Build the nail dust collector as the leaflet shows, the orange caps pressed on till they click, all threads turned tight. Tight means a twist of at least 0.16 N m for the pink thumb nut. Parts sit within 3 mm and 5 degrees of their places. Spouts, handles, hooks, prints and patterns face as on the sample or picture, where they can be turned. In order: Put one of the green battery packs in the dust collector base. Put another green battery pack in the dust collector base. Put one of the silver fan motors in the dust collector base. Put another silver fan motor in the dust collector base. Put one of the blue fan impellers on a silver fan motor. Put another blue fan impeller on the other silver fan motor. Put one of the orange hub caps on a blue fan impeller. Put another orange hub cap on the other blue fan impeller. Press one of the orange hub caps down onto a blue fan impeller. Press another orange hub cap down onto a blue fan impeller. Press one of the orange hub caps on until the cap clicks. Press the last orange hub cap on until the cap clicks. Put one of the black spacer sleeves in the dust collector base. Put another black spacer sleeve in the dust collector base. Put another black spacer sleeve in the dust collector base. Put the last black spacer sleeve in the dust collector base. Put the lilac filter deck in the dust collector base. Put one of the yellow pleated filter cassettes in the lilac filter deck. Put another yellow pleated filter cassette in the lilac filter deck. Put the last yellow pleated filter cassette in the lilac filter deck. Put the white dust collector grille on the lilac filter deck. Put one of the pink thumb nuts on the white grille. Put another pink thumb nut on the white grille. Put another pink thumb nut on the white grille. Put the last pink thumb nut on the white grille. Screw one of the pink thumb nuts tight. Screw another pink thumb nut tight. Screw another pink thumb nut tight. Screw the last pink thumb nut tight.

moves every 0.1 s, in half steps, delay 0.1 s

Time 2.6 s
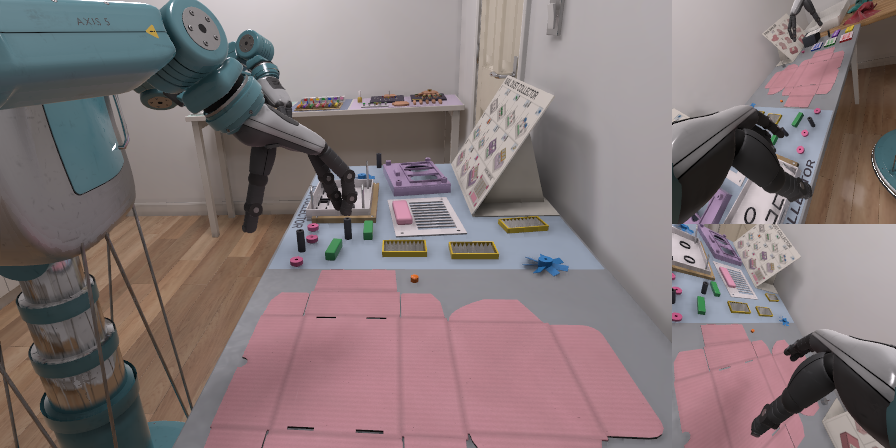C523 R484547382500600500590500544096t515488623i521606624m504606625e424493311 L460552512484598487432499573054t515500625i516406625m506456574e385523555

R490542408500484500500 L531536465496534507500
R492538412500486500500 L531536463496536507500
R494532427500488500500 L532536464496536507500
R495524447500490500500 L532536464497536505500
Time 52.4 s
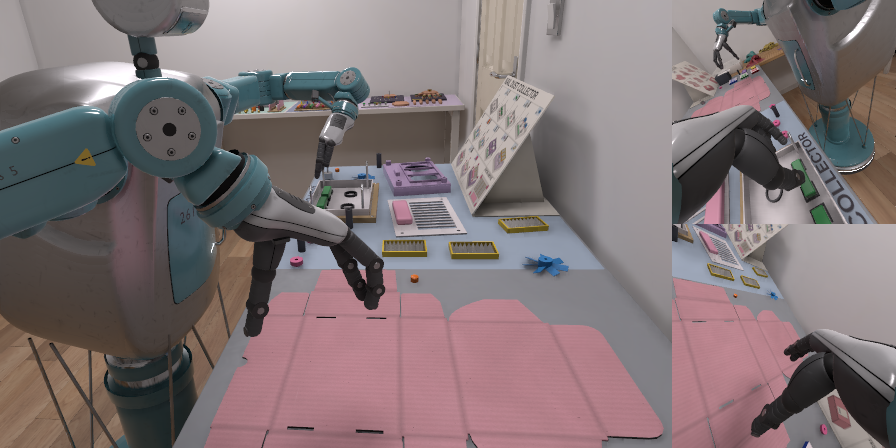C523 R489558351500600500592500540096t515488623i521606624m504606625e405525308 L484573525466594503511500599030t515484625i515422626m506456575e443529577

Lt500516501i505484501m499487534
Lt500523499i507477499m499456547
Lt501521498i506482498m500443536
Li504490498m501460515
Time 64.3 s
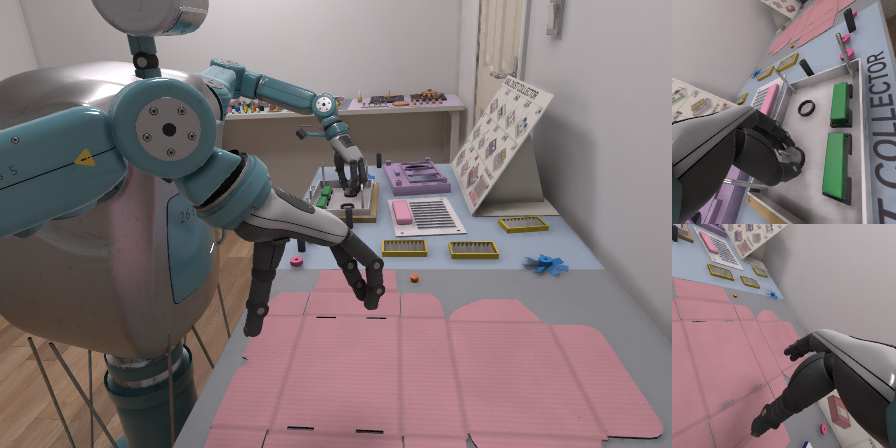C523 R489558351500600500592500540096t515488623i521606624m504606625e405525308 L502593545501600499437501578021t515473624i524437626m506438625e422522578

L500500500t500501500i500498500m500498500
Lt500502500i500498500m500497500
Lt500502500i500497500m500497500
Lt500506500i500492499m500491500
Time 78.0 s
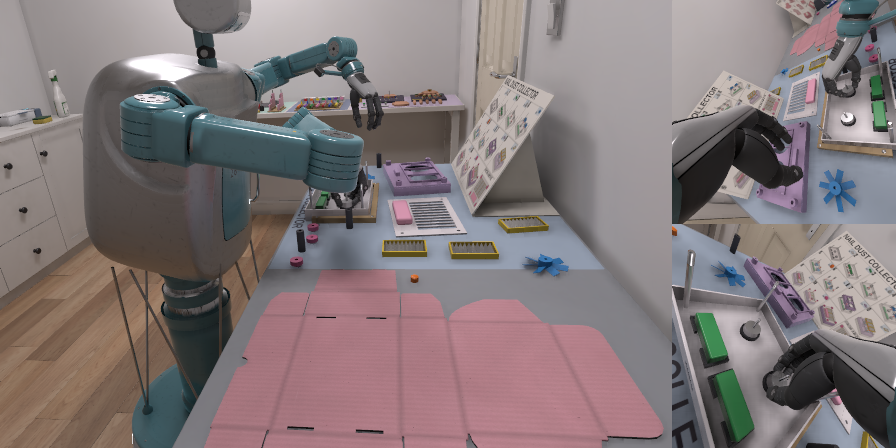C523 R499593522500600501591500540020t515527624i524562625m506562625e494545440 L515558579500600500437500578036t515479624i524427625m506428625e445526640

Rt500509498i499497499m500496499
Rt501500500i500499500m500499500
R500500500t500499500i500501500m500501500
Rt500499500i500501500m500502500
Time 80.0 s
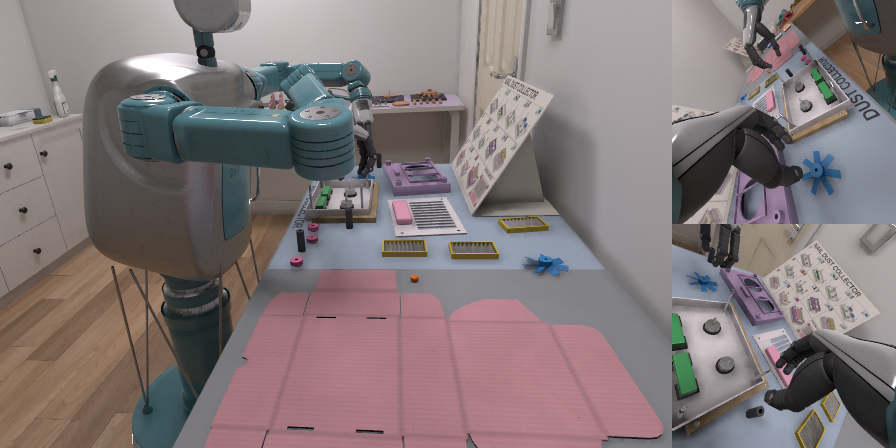C523 R503569500499600501591500541036t516521625i524572625m506572625e490533417 L512578584500600500484500599036t515479624i524428625m506428625e448528640

R515488391e432496395 L496544507500524500500
R510486390e421496400 L497538505500512500500
R506486390e410494407 L499522502
R501486390e401494413
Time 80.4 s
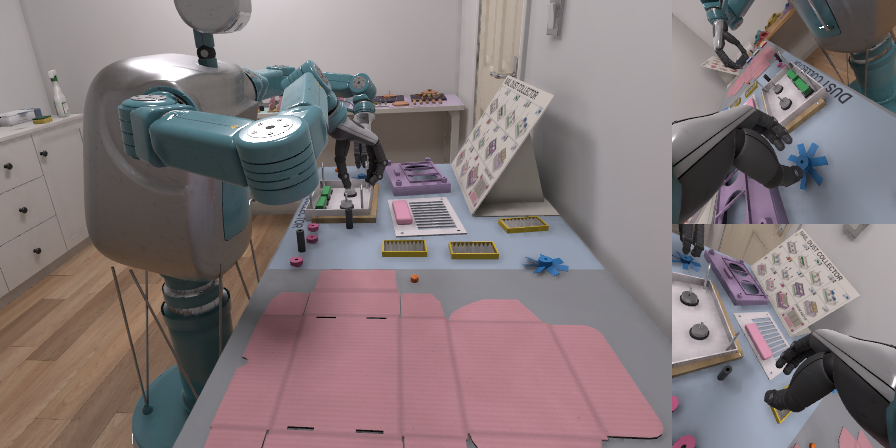C523 R506566477499600501591500541036t516521625i524572625m506572625e476532394 L511587585500600499503501600036t515479624i524428625m506428625e451531639

R496486391e395492424 L500500500
R490488389e388490434
R484486390498500499500
R481484391
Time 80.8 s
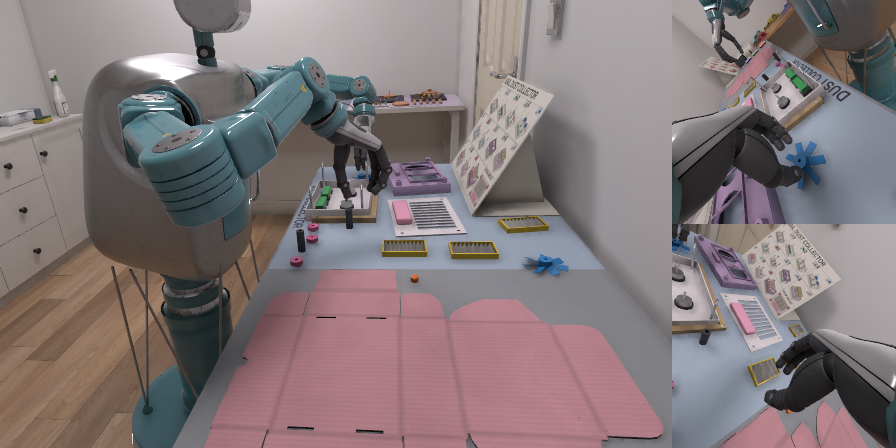C523 R505564453499600501591500541036t516521625i524572625m506572625e453531378 L511588585500600499503501600036t515479624i524428625m506428625e452531639

R476486392
R473488393
R474486398
R476488407
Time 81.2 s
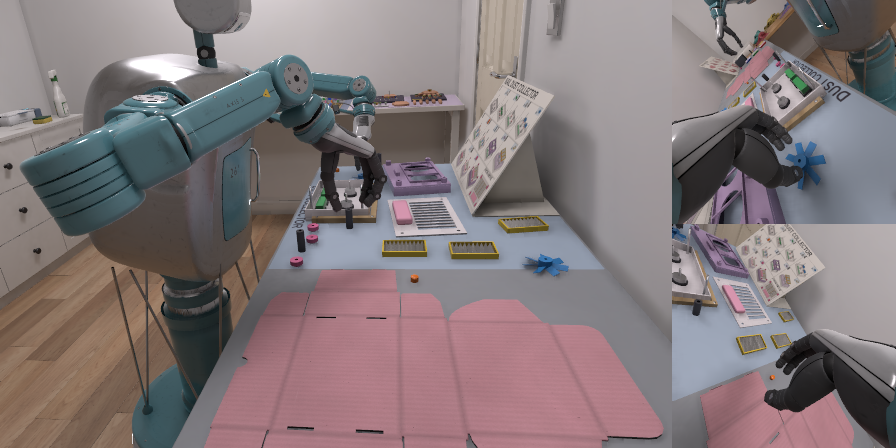C523 R501560430500600501591500541036t516521625i524572625m506572625e428528370 L511588585500600499503501600036t515479624i524428625m506428625e452531639

R482490427
R486494451
R493498477
R498500492
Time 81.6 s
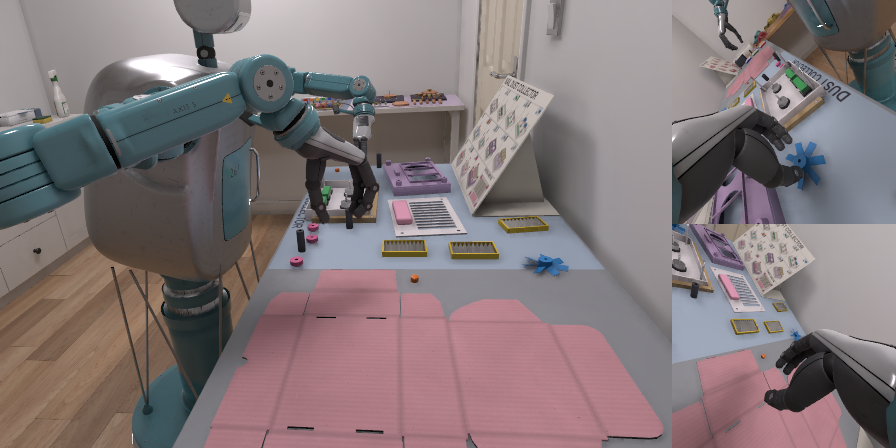C523 R496558415500600501591500541036t516521625i524572625m506572625e413526370 L511588585500600499503501600036t515479624i524428625m506428625e452531639

hold
hold
L500502500
L500516500
L502532501
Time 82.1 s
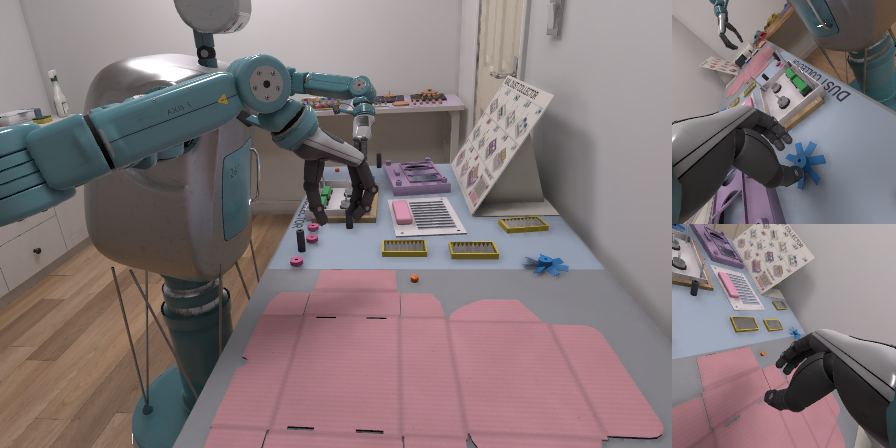C523 R496558414500600500591500541036t516521625i524572625m506572625e412526371 L511588585500600499503501600036t515479624i524428625m506428625e452532639

L500534500
L500528500t500497500i500502500m500503500
L500518500t500495500i500504500m500505500
L500508500t500495500
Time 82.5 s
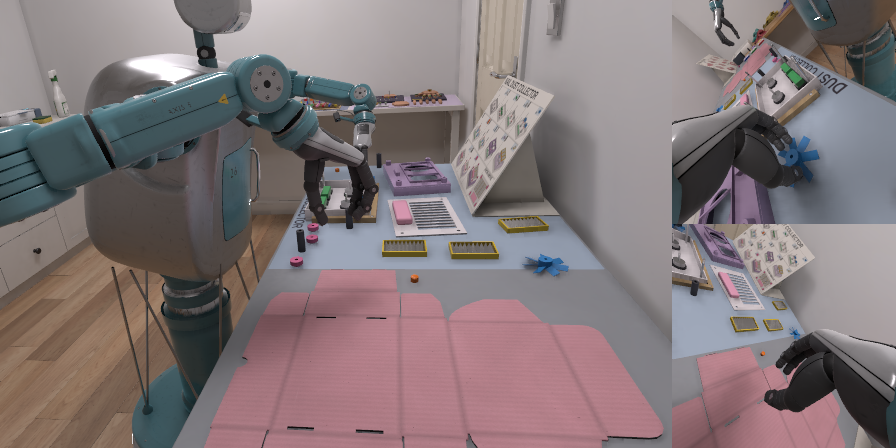C523 R496558414500600500591500541036t516521625i524572625m506572625e412526370 L511594585500600500503500600034t515478624i524429625m506428625e452533639

Lt500496500i500504500m500505500
Lt500496500i500504500m500505500
Lt500496500i500504500m500505500
Lt500496500i500504500m500505500
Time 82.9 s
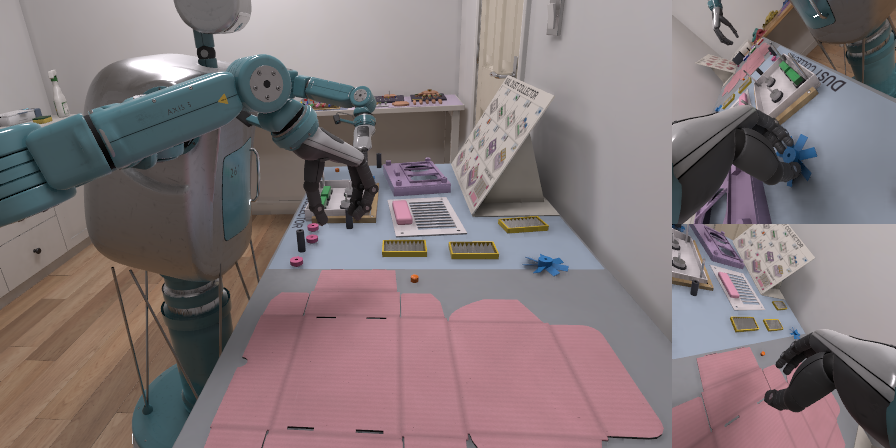C523 R496558414500600500591500541036t516521625i524572625m506572625e412526370 L511595585500600500503500600023t515472624i524434625m506435625e452533639

Lt500498500i500504500m500505500
Lt500501500i500504500m501500500
Li499505500m500499499
L500488500i499505500
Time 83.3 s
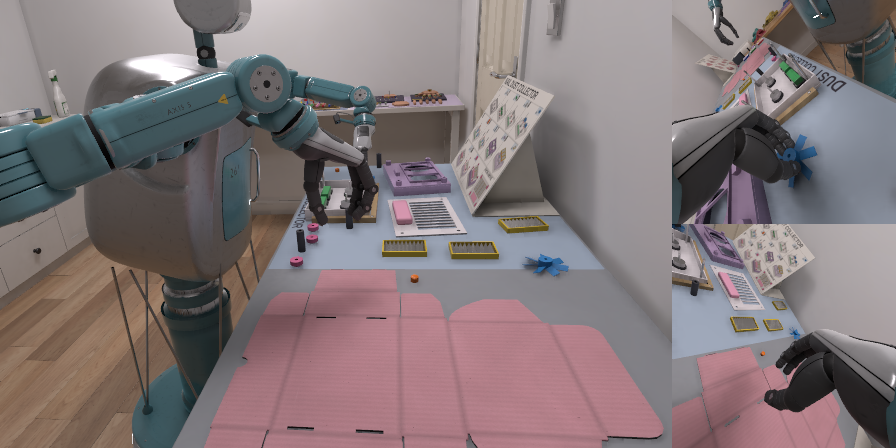C523 R496558414500600500591500541036t516521625i524572625m506572625e412526370 L511595585500600499503501600019t515472625i524438625m506438626e452533639

L500464500t500497500i499500500m500501500
L500436500500502500500t501490498i500502499m500504499
L500414500t501486496i499504498m500506498
L497408486502504501500t501489497
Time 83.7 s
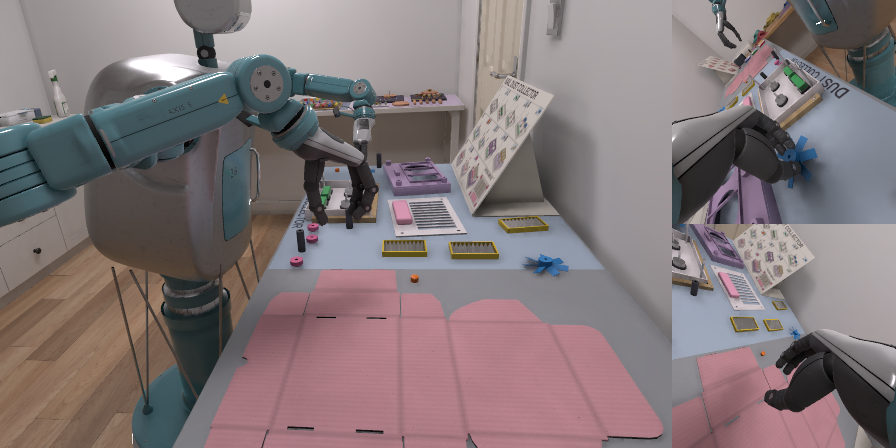C523 R496558414500600500591500541036t516521625i524572625m506572625e412526370 L511588585500600499503501600017t515471625i524439626m506438625e452532639

L490416463500504500500t501489497i499506498
L486440437500504500500t501488497i499507498m499506498
L480470416m499507498
L476492404500504500500t501487496
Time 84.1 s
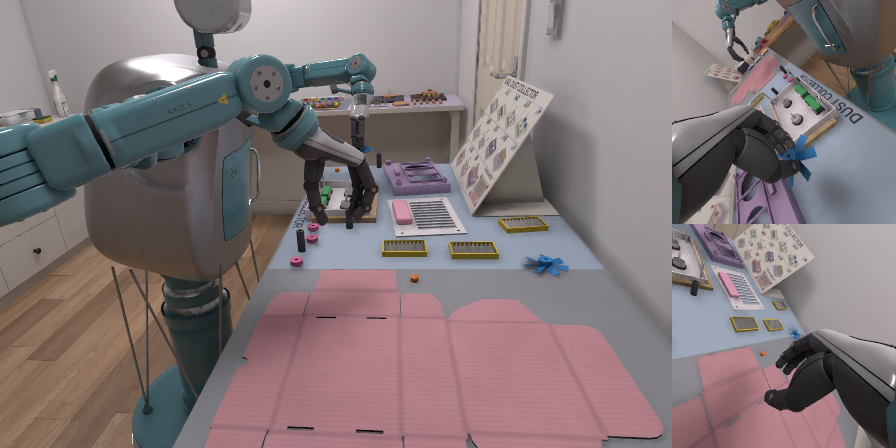C523 R496558414500600500591500541036t516521625i524572625m506572625e412526370 L509571578500600500506500600016t515470624i524440625m506438625e454531638

L476498400e550514482
L476500400499504502500t501486496m500507497e558514475
L476504400499504502500t501485495i499508497
L480520419498504499500
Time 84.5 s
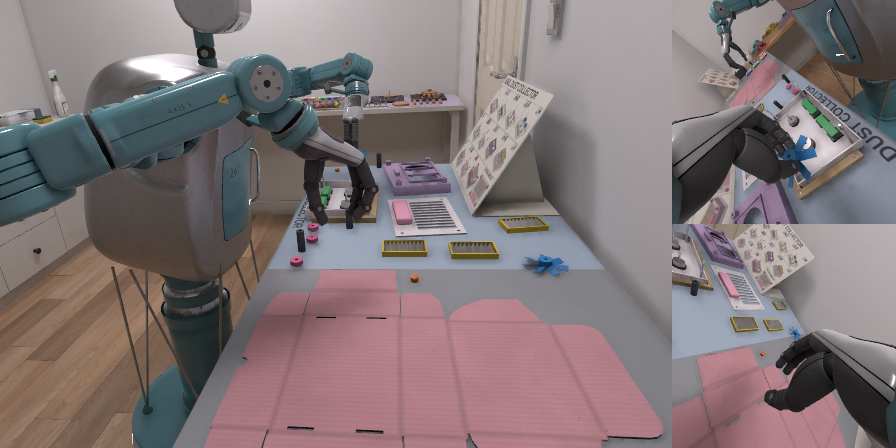C523 R496558414500600500591500541036t516521625i524572625m506572625e412526370 L504570557500600501508499600015t515470624i524440625m506438625e465534634

L488546452498504499500
L496558481t502487496i499506498m500506497
L499550494t502489497i499505498
L500530500i499504499m500505498
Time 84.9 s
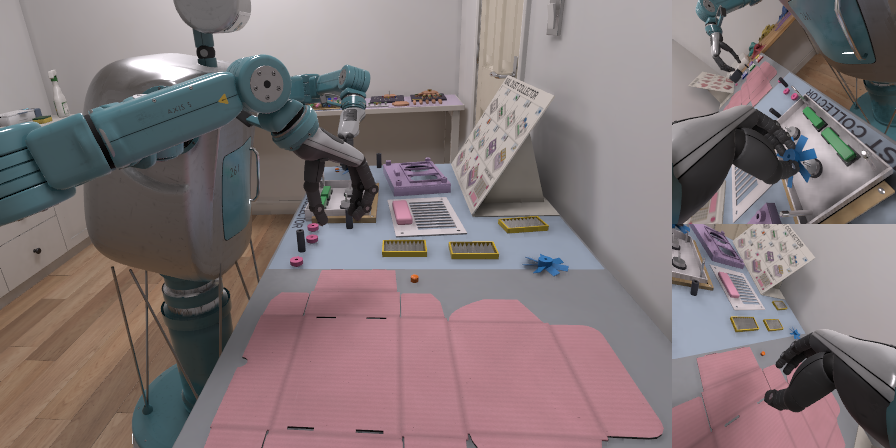C523 R496558414500600500591500541036t516521625i524572625m506572625e412526370 L501578545500600500511500599015t514470624i524441625m506439625e472539630

L501512503
hold
L500500500
hold
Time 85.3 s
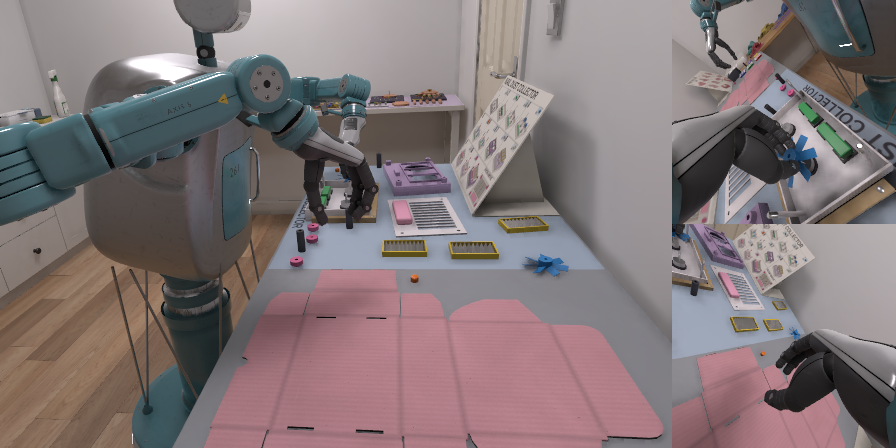C523 R496558414500600500591500541036t516521625i524572625m506572625e412526370 L501582545500600500511500599016t515470624i524440625m507438625e471540630

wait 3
L500502500497500498500
L499502502496500495500
L497502501494500494500
L498504499494500494500
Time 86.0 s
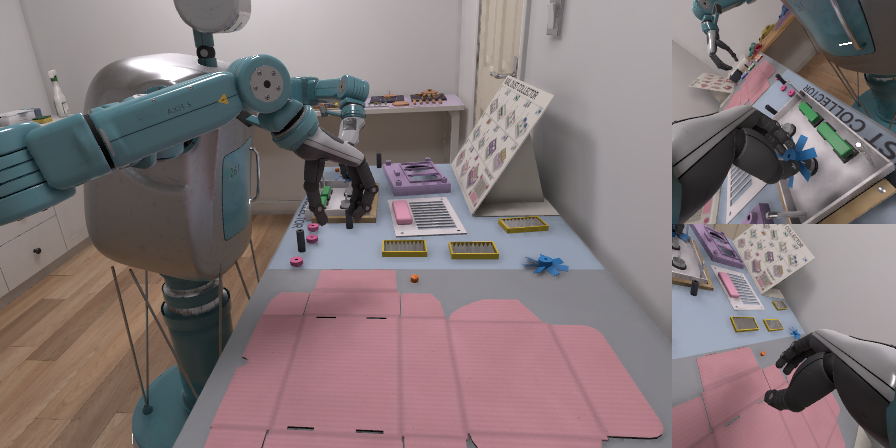C523 R496558414500600500591500541036t516521625i524572625m506572625e412526371 L501582545502600498511502599016t515470624i524440625m507438625e470540631

L500506500
L500508500
L500510500
L500510500
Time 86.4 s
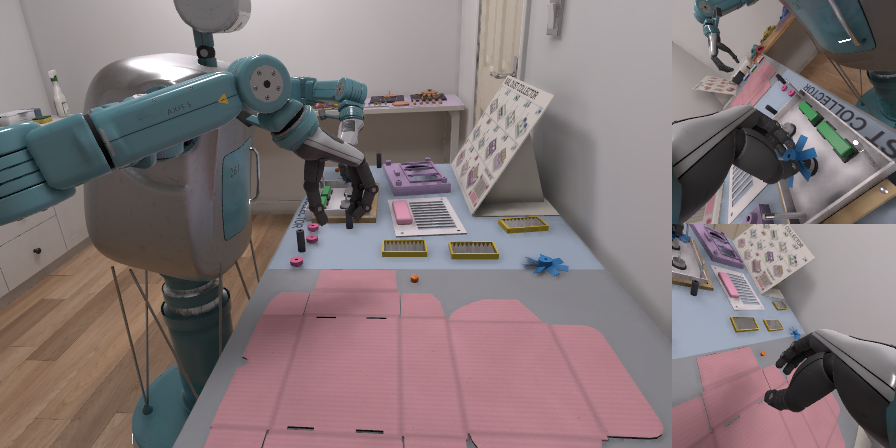C523 R496558414500600500591500541036t516521625i524572625m506572625e412526371 L501584545505600496511504599016t515470624i524440625m507438625e468540632

hold
Lt501488497i499506498m499506497
Lt501487497i498507498m499507497
Lt501485496i498507497m500508497
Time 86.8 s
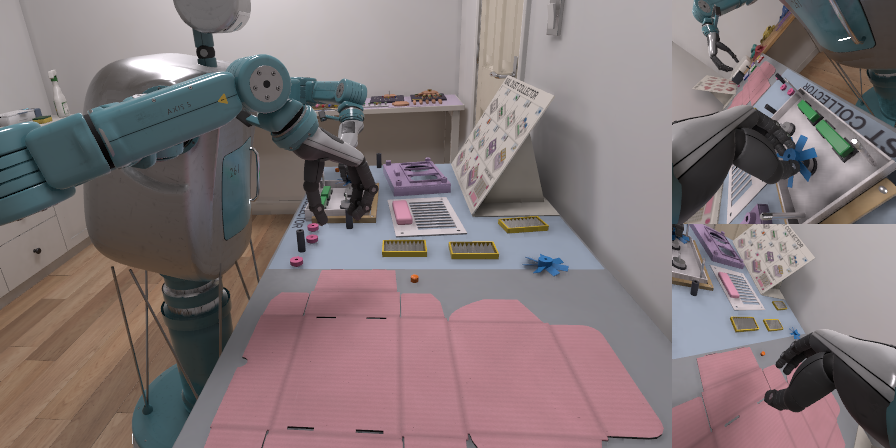C523 R496558414500600500591500541036t516521625i524572625m506572625e412526371 L501584545505600496511504599015t515470624i524440625m506439625e468540632

Lm500507497
L500508500
L500516500
L499524502
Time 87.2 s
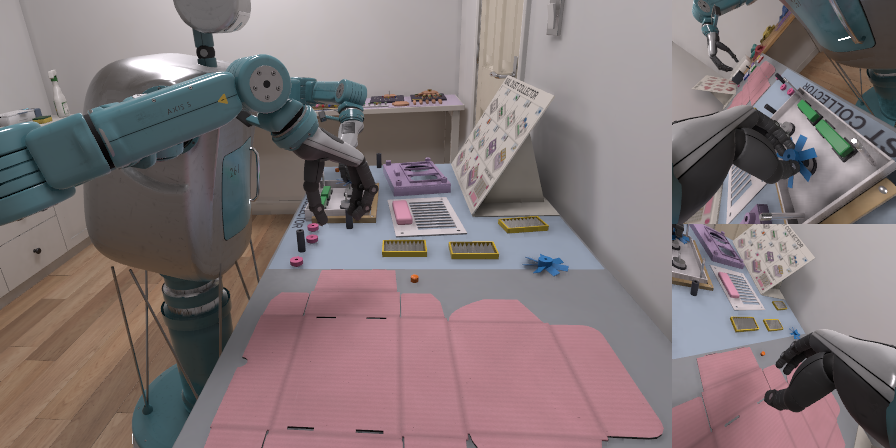C523 R496558414500600500591500541036t516521625i524572625m506572625e412526370 L501585545505600496511504599015t515470624i523441625m506439625e468540632

L499528502
L502530501
L502530501
L500526500
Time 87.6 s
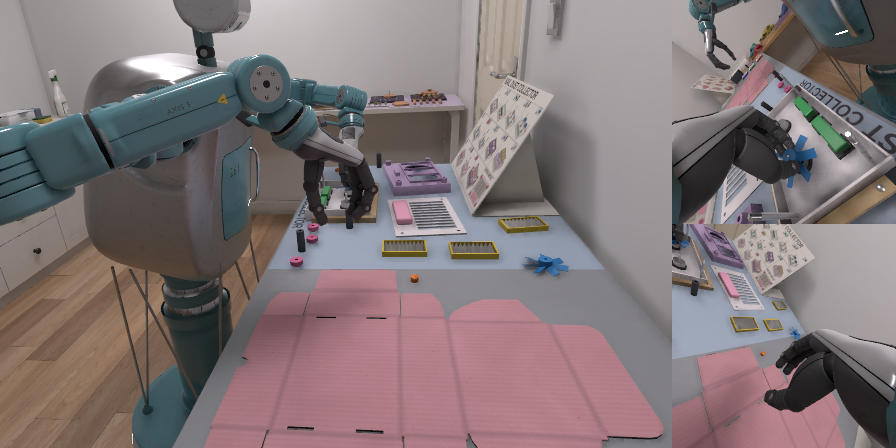C523 R496558414500600500591500541036t516521625i524572625m506572625e412526370 L501589545505600496511504599015t515470624i523441625m506439624e468541632

hold
hold
hold
R502500501 L499510502
L499504502t502488497i499505499m500505499
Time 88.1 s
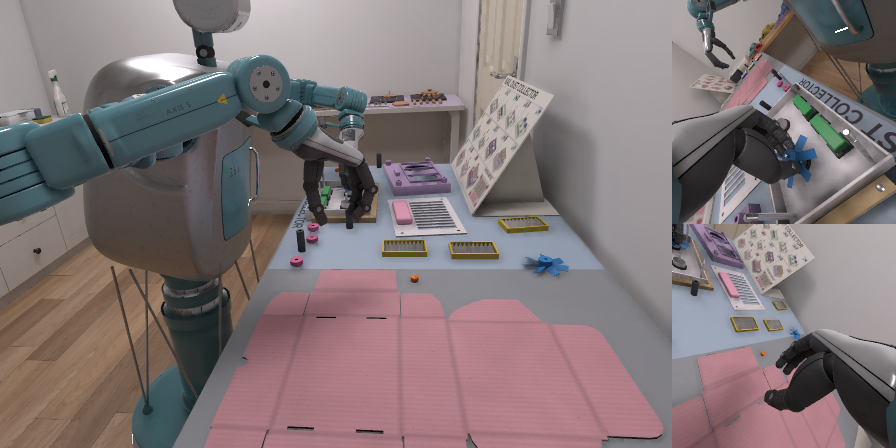C523 R496558414500600500591500541036t516521625i524572625m506572625e412526370 L501589545505600496511504599015t514470624i523441624m506439624e468542632

L502502501t501496499i500502499m500502499
L500502500t500501500i500499500m500500499
L500502500t500502500m500499500
Lt500502500i500498500m500498500
Lt500502500i500497500m500498500
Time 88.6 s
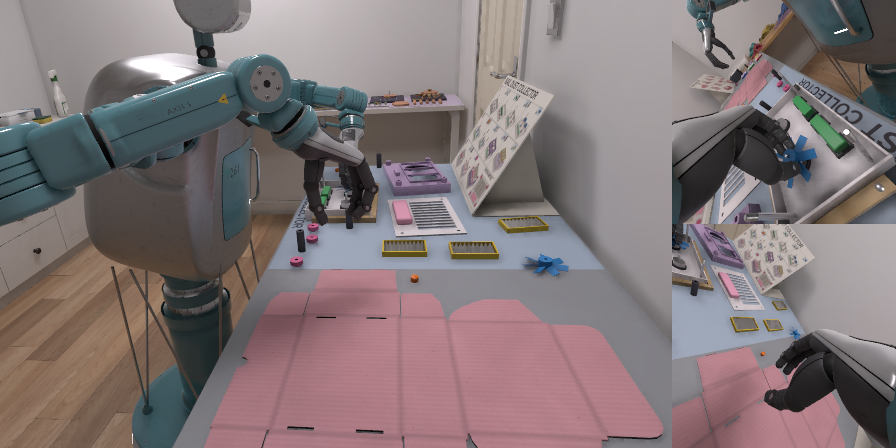C523 R496558414500600500591500541036t516521625i524572625m506572625e412526370 L501589545505600496511504599019t514472624i523439625m506438625e468542632

Lt500505500i500494500m500495500
Li500493501m500495501
Lt501504500
R502502501500502500500t499501500 L500496500t501501500m500498500
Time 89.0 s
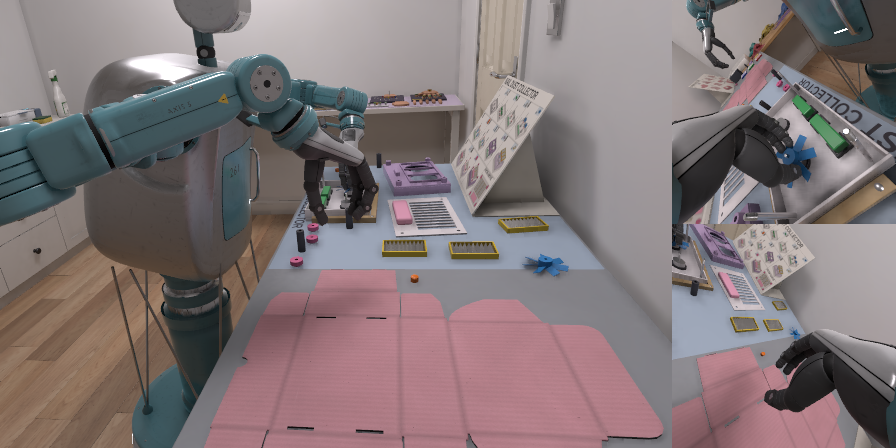C523 R496558414500600500591500541036t516521625i524572625m506572625e412526370 L501589545504600496511504599029t514477624i523433625m506432625e468542632

R522506507500506500500 L501478503t501499500i500498500
R546514513500510500500 L503456507m500499500
R571522519500516500500 L509438523501494503500
R588526525500520500500 L518428542501488503500t500499500
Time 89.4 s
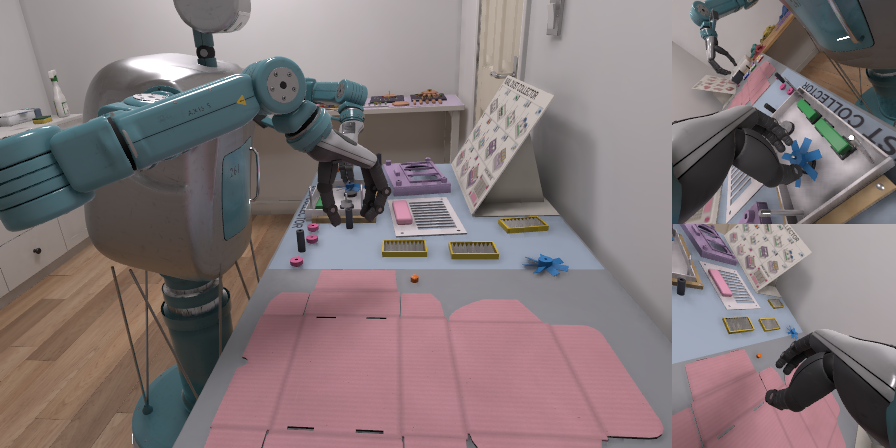C523 R503560416500600500593500536035t515522625i524572625m506572625e418527370 L502583546504600496510504599030t515476624i523431625m506431625e468540632

R595528529498522499500 L526434564501482503500
R599530530498522499500e606518520 L530444576502478504500
R599530530498522499500 L533450582503476502500
R601528528499522497500 L533454582502476504500
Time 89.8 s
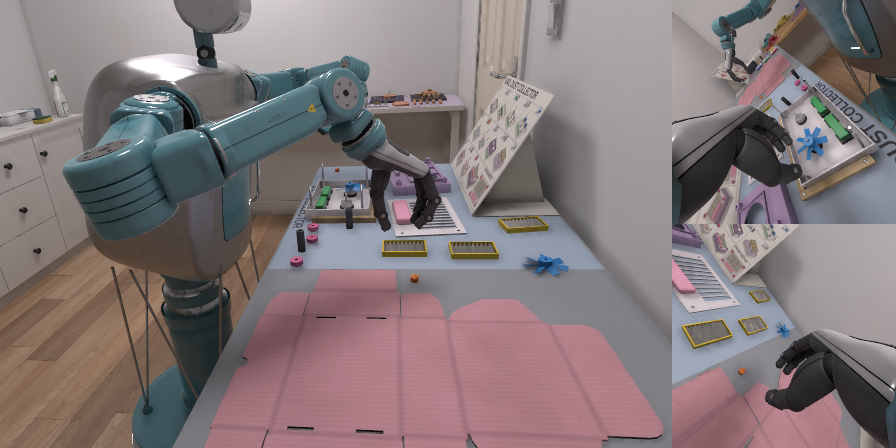C523 R523566422499600500598501521035t515522625i524572625m506572625e439531372 L507569560503600497496503600030t515476624i523430625m506431625e461534636

R598528529499522497500 L532456580502478504500
R598528529498522499500 L529460573502480504500
R599530527500522500500 L524468556503484502500
R599530527501524498500 L518478540502488501500
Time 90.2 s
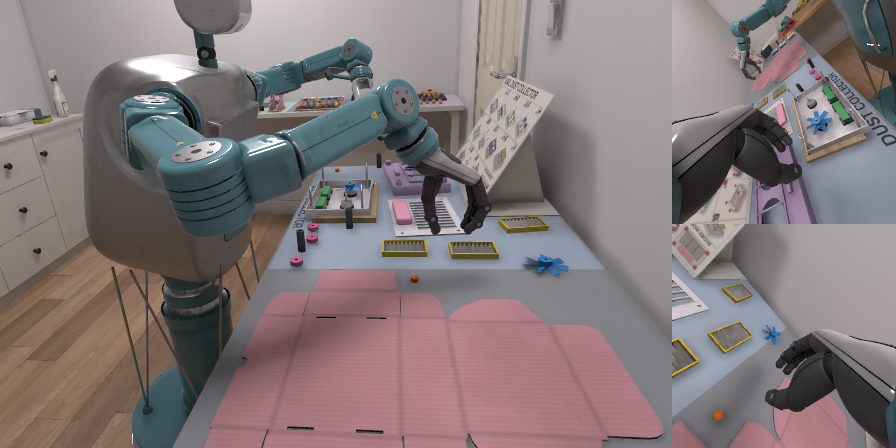C523 R544572428499600500600501505035t515522625i524572625m506572625e460535381 L513560576501600499481501598030t515476624i523430625m506431625e454530638

R599530527499524497500 L509488520502494501500
R599530530499522497500e575506576 L503496507
R599530530498522499500e571502586
R599528527498522499500e568502595 L500502500
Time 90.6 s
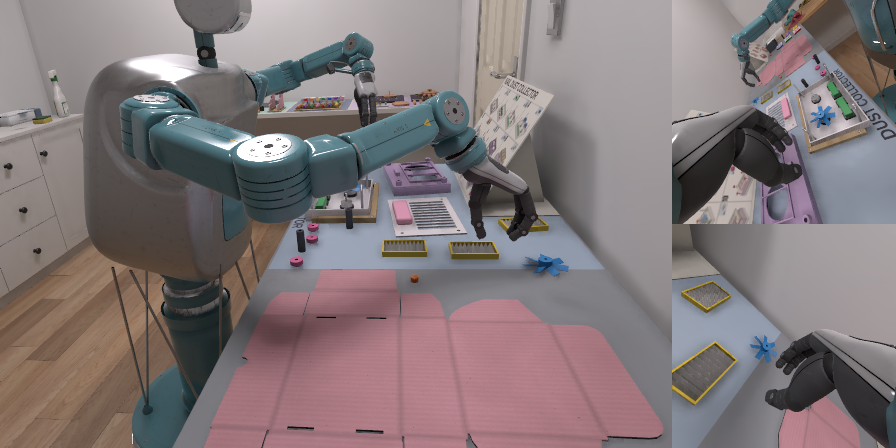C523 R564579434499600500599501489035t515522625i524572625m506572625e477538395 L515558580500600500477500597030t515476624i523430625m506431625e454529638

R596528528499522497500e562502603
R589526524499520497500
R563526516499514497500
R535528508499508497500
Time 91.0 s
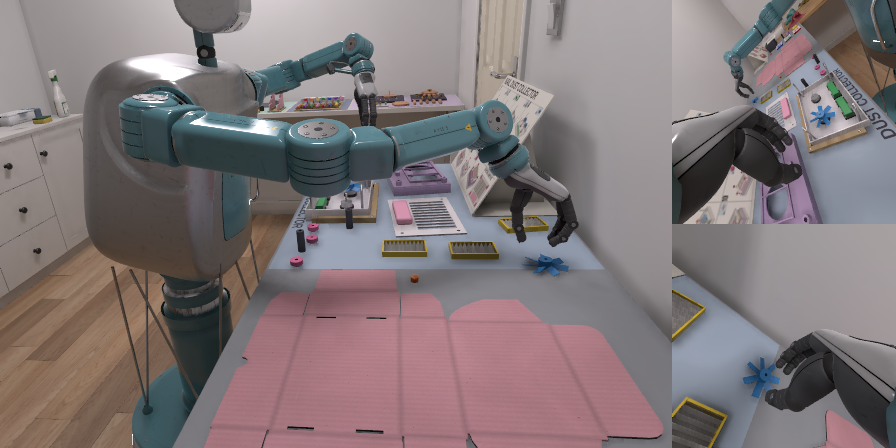C523 R583585440499600500597501474035t515522625i524572625m506572625e490538417 L515558580500600500477500597030t515476624i523430625m506431625e454529638

R516520501
hold
hold
hold
hold
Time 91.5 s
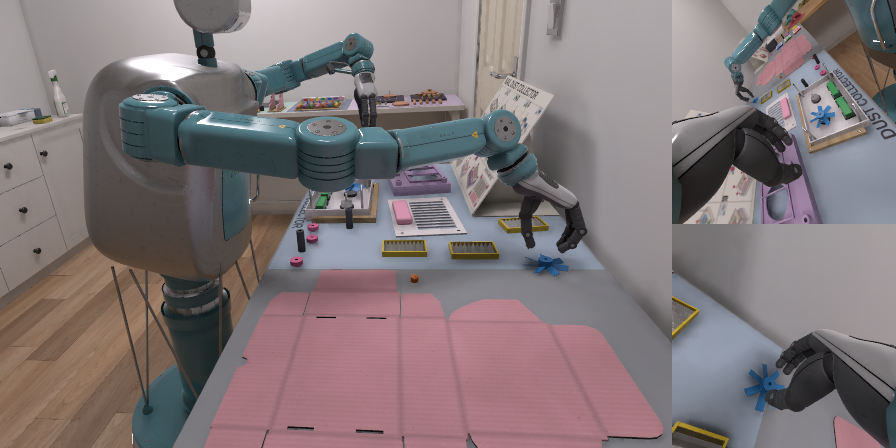C523 R586588440500600500596500472035t515522625i524572625m506572625e493539425 L515558580500600500477500597030t515476624i523430625m506431625e454529638

hold
R501518498
R502534497500502500500
R501538498
R500528500t500503500i500498500m500498500
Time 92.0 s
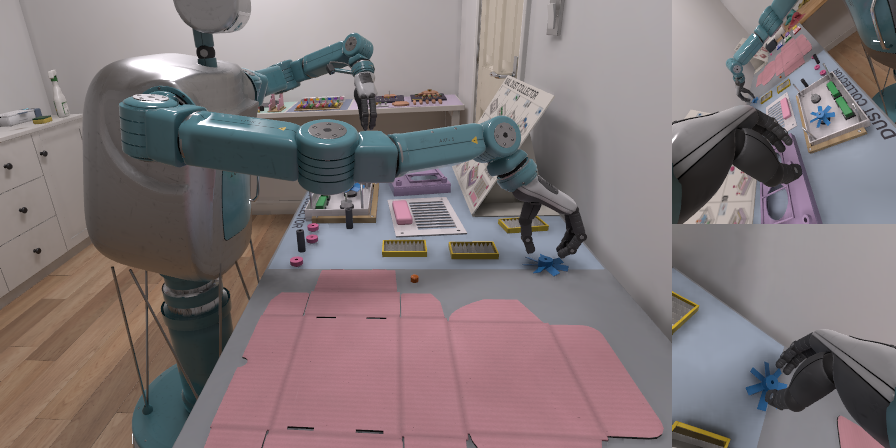C523 R586591440500600500596500471035t515522625i524572625m506572625e493541426 L515558580500600500477500597030t515476624i523430625m506431625e454529638

R500516500t500506500i500495500m500496500
R500508500m500496500
Rt500505500i500495500m500496500
Rt500505500i500495500m500496500
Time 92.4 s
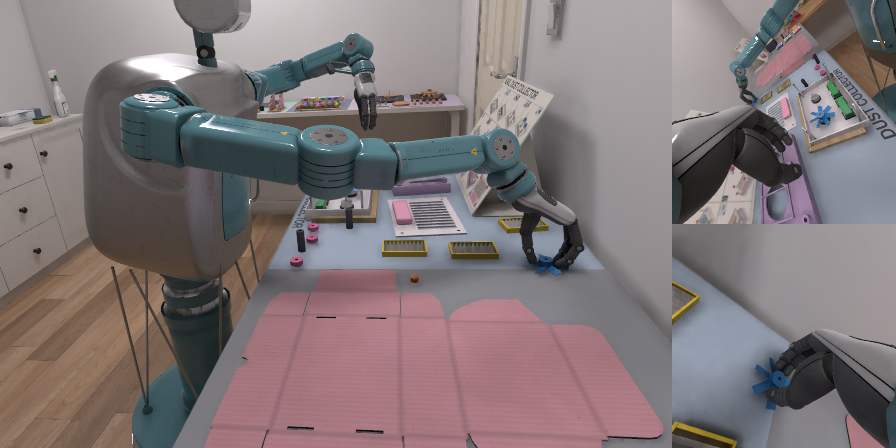C523 R587595440500600500596500471027t515527625i524568625m506569625e493543427 L515558580500600500477500597030t515476624i523430625m506431625e454529638

Rt500505500i500495500m500496500
Rt500505500i500495500m500498500
Rt500506500i500494500m500501500
Rt500505498i499498499m500499499
